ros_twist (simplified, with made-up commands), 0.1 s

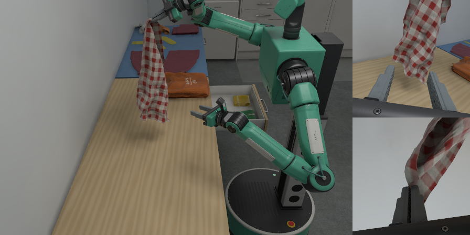R 683 5 1474, 86 -11 -49, -33 61 -72, 2. L 493 249 1136, 73 -67 -13, -67 -74 0, 51. Base. Camera 548 1412 1896, 3 -82 -57, -100 -2 -3

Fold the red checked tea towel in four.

right_twist: {linear: {x: -0.001, y: -0.012, z: 0.002}, angular: {x: 0.53, y: -0.03, z: -0.27}}
right_gripper: {position: 0.000}
left_twist: {linear: {x: 0.004, y: -0.005, z: 0.009}, angular: {x: -0.03, y: -0.02, z: -0.05}}
left_gripper: {position: 0.051}
cmd_vel: {linear: {x: 0.000, y: 0.000}, angular: {z: 0.00}}
